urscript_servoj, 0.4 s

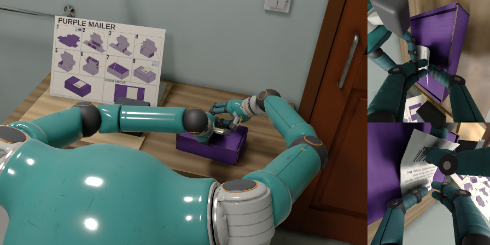R joints 74 41 -63 54 119 -50 -84, 652 -91 89, 25 70 -67, -12 71 70, 5, tips 0 -10 144, 12 13 146, -12 13 146. L joints 76 15 -66 84 22 -80 75, 572 -90 99, 69 -9 -72, -71 9 -69, 0, tips 0 5 146, 12 -10 146, -12 -9 146. Torso joints 471. Base. Camera -446 -235 995, 75 17 -64, 26 -97 4
servoj([1.2995, 0.7186, -1.1079, 0.9477, 2.0855, -0.8663, -1.4611]) # right
rq_move(244) # right
set_thumb([0.000, -0.010, 0.144]) # right
set_index([0.012, 0.013, 0.146]) # right
set_middle([-0.012, 0.013, 0.146]) # right
servoj([1.3305, 0.2583, -1.1529, 1.4587, 0.3865, -1.3960, 1.3085]) # left
rq_move(255) # left
set_thumb([0.000, 0.005, 0.146]) # left
set_index([0.012, -0.010, 0.146]) # left
set_middle([-0.012, -0.009, 0.146]) # left
set_torso([0.471])
set_base([0.000, 0.000, 0.0000])

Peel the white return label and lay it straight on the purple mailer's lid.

servoj([1.2946, 0.7090, -1.1112, 0.9383, 2.0823, -0.8655, -1.4688]) # right
rq_move(189) # right
set_thumb([0.000, -0.037, 0.150]) # right
set_index([0.012, 0.012, 0.146]) # right
servoj([1.3294, 0.2686, -1.1484, 1.5021, 0.3827, -1.4281, 1.3177]) # left
rq_move(241) # left
set_thumb([0.000, 0.013, 0.146]) # left
set_index([0.012, -0.015, 0.146]) # left
set_middle([-0.012, -0.014, 0.146]) # left
set_torso([0.470])
set_base([0.000, 0.000, 0.0001])
